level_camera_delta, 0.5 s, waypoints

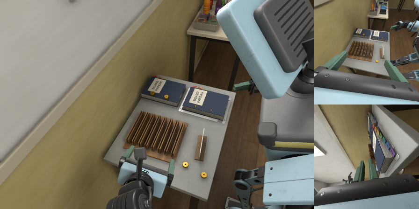R 354 808 803, -99 6 -13, 4 99 12, 12. L -52 567 299, 14 54 83, 94 20 -29, 110. Base. Camera 900, -5 75 66, 100 6 0

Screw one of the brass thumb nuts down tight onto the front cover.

R437459446541459507533 L500500500 B500500500
